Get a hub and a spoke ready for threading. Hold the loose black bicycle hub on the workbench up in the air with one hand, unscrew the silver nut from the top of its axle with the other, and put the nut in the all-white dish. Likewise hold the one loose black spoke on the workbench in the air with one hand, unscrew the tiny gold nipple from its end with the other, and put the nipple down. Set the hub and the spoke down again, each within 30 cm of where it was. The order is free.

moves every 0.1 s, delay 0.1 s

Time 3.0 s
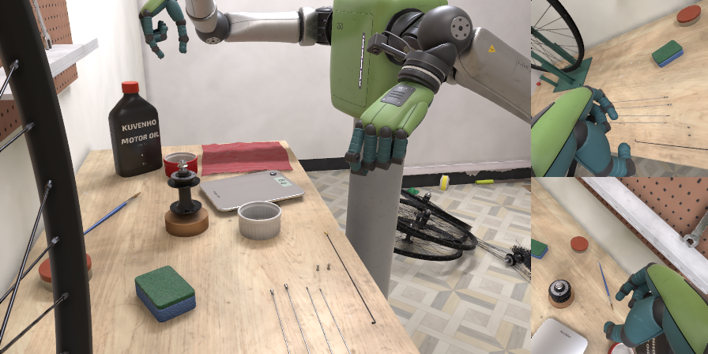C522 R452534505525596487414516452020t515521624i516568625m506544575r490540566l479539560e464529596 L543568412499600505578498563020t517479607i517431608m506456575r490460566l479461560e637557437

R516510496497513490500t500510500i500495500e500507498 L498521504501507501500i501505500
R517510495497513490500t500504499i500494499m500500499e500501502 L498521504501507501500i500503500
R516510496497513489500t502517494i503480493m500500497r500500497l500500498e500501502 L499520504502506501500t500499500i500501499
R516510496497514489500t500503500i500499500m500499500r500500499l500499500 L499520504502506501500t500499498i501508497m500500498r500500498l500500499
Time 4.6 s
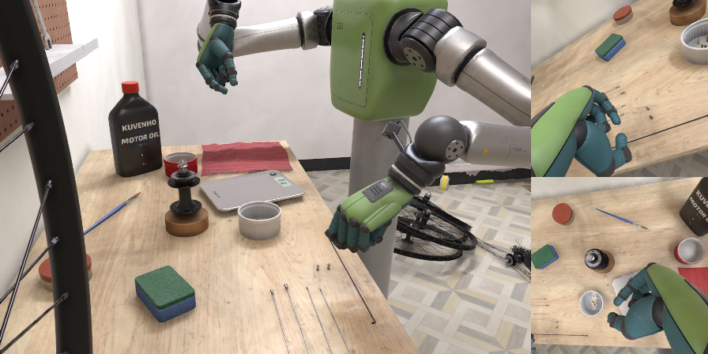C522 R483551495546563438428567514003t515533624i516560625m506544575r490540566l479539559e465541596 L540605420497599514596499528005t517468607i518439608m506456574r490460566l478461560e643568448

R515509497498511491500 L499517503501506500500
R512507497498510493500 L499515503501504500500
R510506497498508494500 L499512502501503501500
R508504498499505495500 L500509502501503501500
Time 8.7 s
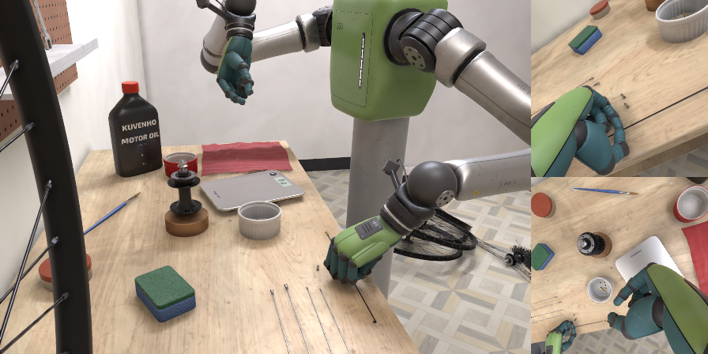C522 R491555493542552426445579525003t515533624i516560625m506544575r490540566l479539559e467549594 L539621424497599516598500518000t518460606i519448608m506456574r490460566l478461560e642572450

Lt500499499i500503498m500500499r500500499l501500499
L500501500t500498498i501504497m500500497r500500497l501500497
Li501504498
L500501500m500500497r500500497l501500497
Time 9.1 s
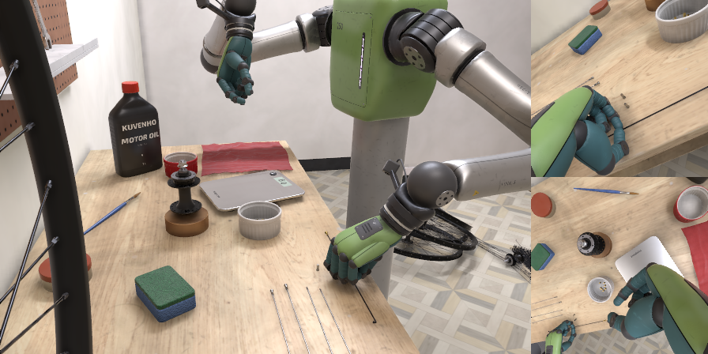C522 R491555493542552426445579525003t515533624i516560625m506544575r490540566l479539559e467549594 L539621424497599516598500518000t518460606i519449608m506456572r490460564l479461557e642572450

Lm500500497r500500497l500500498
hold
Lm500500497r500500497l500500498
hold
Lm500500497r500499498l501499498
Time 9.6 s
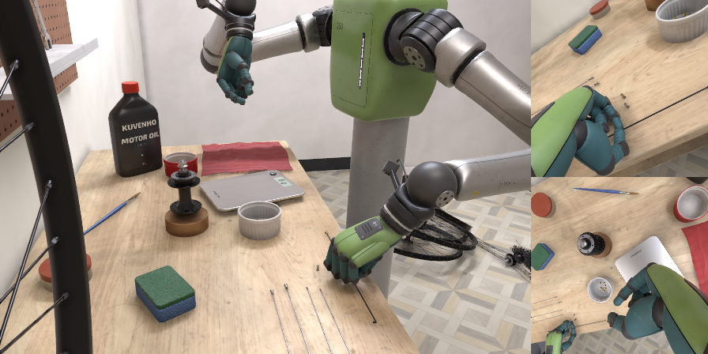C522 R491555493542552426445579525003t515533624i516560625m506544575r490540566l479539559e467549594 L539621424497599516598500518000t518461606i520449608m506456568r490460560l479461555e642572450

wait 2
L500500500
L500497500m500499499r500499499l500499499
L500491500
L500484500
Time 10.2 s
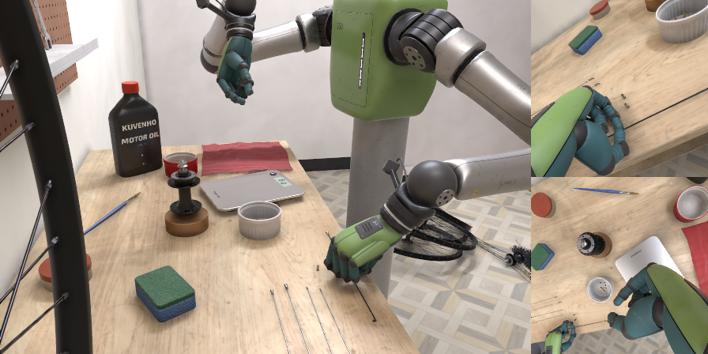C522 R491555493542552426445579525003t515533624i516560625m506544575r490540566l479539559e467549594 L539620424497599516598500518000t518461606i520449608m507456565r490459558l479459553e642572450

L500476501501500500500
L498471502
L494471506503498501500
L490473512505497502500
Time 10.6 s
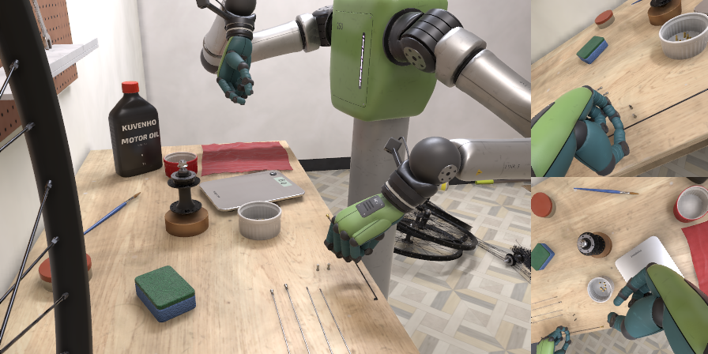C522 R491555493542552426445579525003t515533624i516560625m506544575r490540566l479539559e467549594 L538610425497598517598500519000t518461606i520449608m507455565r490459558l479459552e643570448

L486478516508495502500
L483482519509494503500
L482484521510494504500
L482484522510494504500
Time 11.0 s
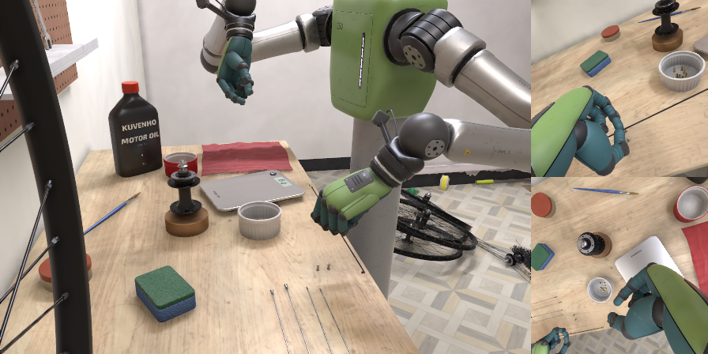C522 R491555493542552426445579525003t515533624i516560625m506544575r490540566l479539559e467549594 L531599434490595530596501528000t518461606i520449608m507455565r490459558l479459552e639570446

L481483522510494503500e492498492
L481484521510494503500e492497492
L482484521510494504500
L482484522510494504500
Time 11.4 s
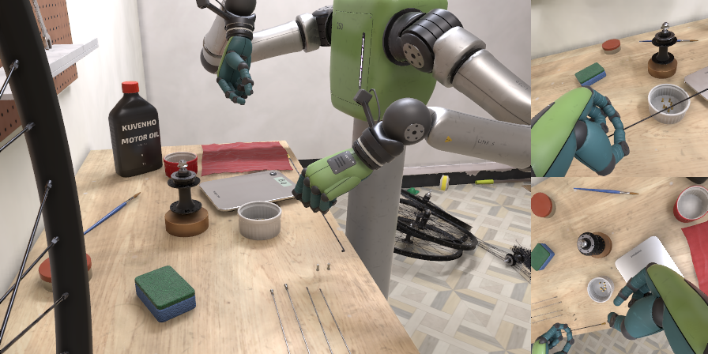C522 R491555493542552426445579525003t515533624i516560625m506544575r490540566l479539559e467549594 L523593443483590541593501535000t518461606i520449608m507455565r490459558l479459552e637569443

L482484522510494504500
L482485521510494504500
L484486519509495503500
L486488517508496502500
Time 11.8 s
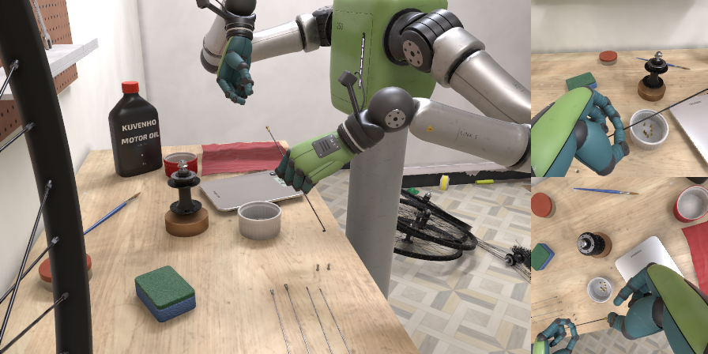C522 R491555493542552426445579525003t515533624i516560625m506544575r490540566l479539559e467549594 L514585453474581553590500545000t518461606i520449608m507455565r490459558l479459552e631570440

L488490514507496502500
L490491511505497502500
L493493509504498502500
L495496507503498502500
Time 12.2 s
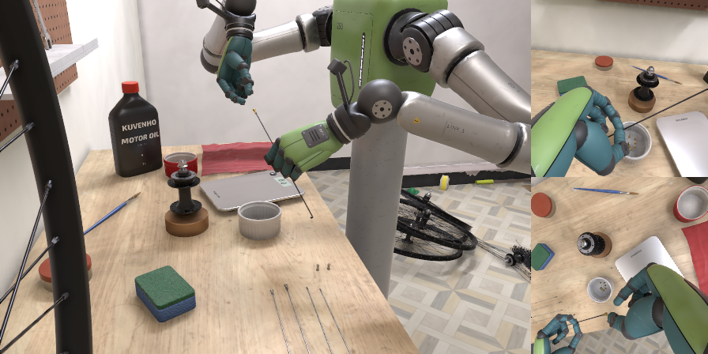C522 R491555493542552426445579525003t515533624i516560625m506544575r490540566l479539559e467549594 L510581458470576558588499548000t518461606i520449608m507455565r490459558l479459552e628570438

L497498503
hold
hold
hold
R502501497
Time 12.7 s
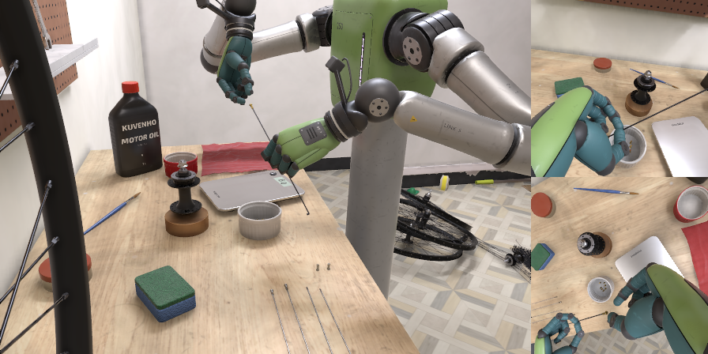C522 R491555493542552426445579525003t515533624i516560625m506544575r490540566l479539559e467549594 L509580460468574559587499550000t518461606i520449608m507455565r490459558l479459552e628570438

R503502494501500501500
R505504491502500501500
R506505489
R506506490
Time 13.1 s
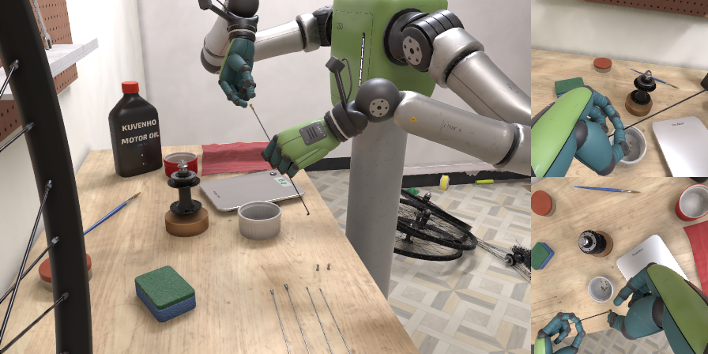C522 R492556490541554426444579526003t515533624i516560625m506544575r490540566l479539559e468549591 L509580459468574558587499550000t518461606i520449608m507455565r490459558l479459552e628570438

R505506492t500503500i500498500
R503504495t500505500i501495500 Lt501496498r499499500
R502502496
R501501498t500504500i501495500
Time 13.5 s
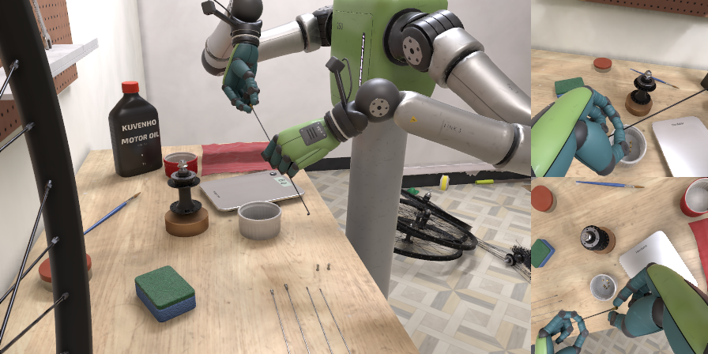C522 R494558487541554426444579526000t515537624i516557626m506543575r490540566l479539559e469550588 L509580459468574558587499550000t518461606i520449608m507455565r490458558l479459552e628570438

Rt499504500i500495500
Rt500501499i500498499
Rt500501499m500500498r500500499l500500499
hold
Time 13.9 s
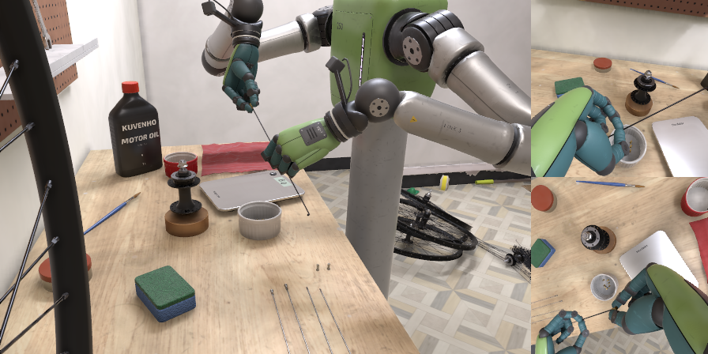C522 R494559487541554426444579526000t515538625i516554626m506543575r490540566l479539559e469550588 L509580459468574558587499550000t518461606i520449608m507455565r490458558l479459552e628570438

Rm500500498r500500498l501500498 Lt501497499i500502499
R500500500499498503500t500502500m500500498 Lt501498499m500501501r500500501l500501501
R500500500490487518500 Lm500501502l500501502
R500500500480475535500 Lr500500502
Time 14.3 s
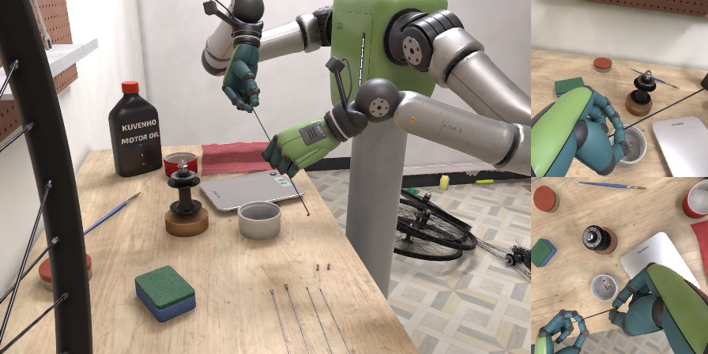C522 R494559486541554427439576522000t515538624i516555625m506544572r490540564l479539557e469550588 L509580459468574559587499550000t518461606i519449608m507456565r490458559l478459553e628570438

R499500501476469543500e494508540 Lm500500502
R500500500476468543500e497510543
R500500500476468543500e500514544
R500500500475468544500t501502499e503514543
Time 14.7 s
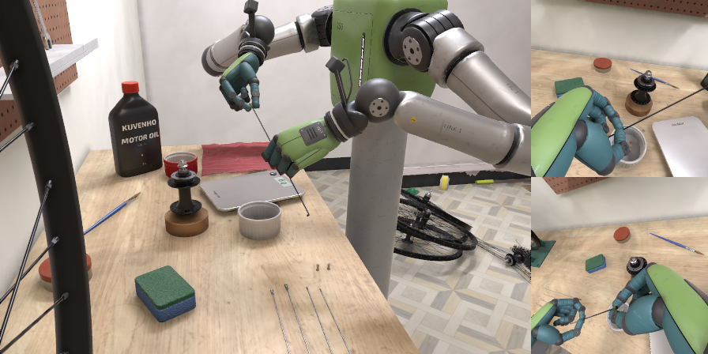C522 R494559486541554427410514460000t515538624i516555625m506544571r490540564l479539557e467554607 L509580459468574559587499550000t518461606i519449608m507456568r490458560l478460554e628570438

R500500500475468544500e503509539
R500500500475468544500e502500531
R499500500475468543500
R499500501475467543500l500501500
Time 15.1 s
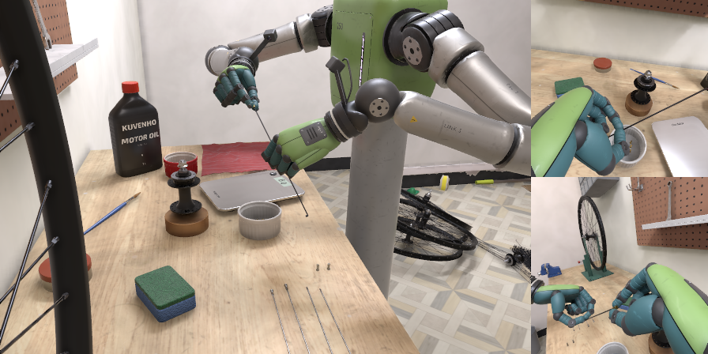C522 R494558486540555427444451433000t515539624i516555625m506544571r490540564l479539557e467556618 L509580460468574559587499550000t518461606i519449608m507456568r490458560l478460554e628570438

R499500501475467544500
R499500500475468544500
R499500499475468543500
R499501500476467543500
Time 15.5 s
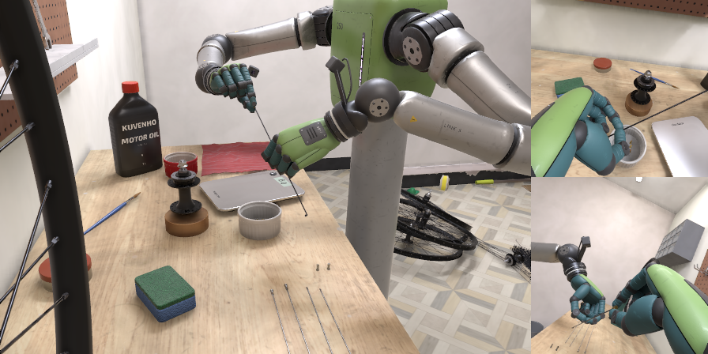C522 R494558487540554426532416456000t515539624i516555625m506544571r490540564l479540557e464546614 L509580460468574558587499550000t518461606i519449608m507456568r490458560l478460554e628570438

R499501500477468543500
R500499500476468544500
R500499499476467544500
R500499499477467544500
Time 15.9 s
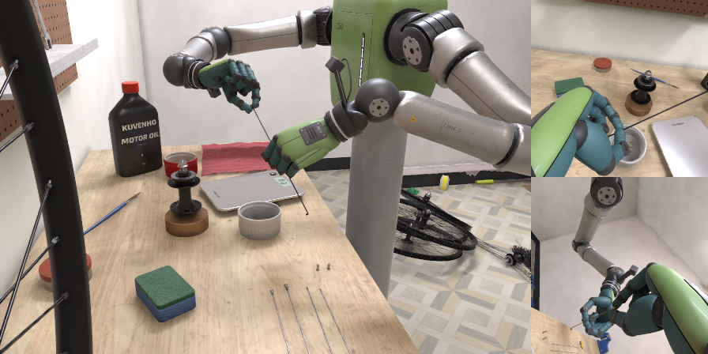C522 R494559487540554426583445505000t515539624i516555625m506544571r490540564l479540557e464541602 L509580460468574558587499550000t518461606i519449608m507456568r490458560l478460554e628570438

R500499499477468543500
R501499500476468544500
R501499500476468544500
R500499500477468544500
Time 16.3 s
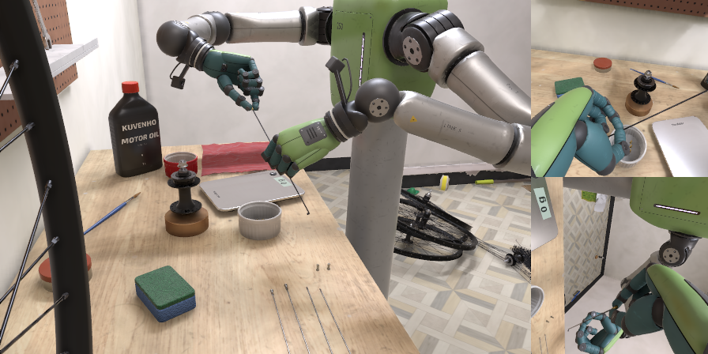C522 R494559487541554426581516556000t515539624i516555625m506544571r490540564l479540557e466529589 L509580459468574558587499550000t518461606i519449608m507456568r490458560l478460554e628570438

R500500499477469543500
R500500500477469543500e502470505
R500500500476468544500t500501500e502470511
R500500500476468544500
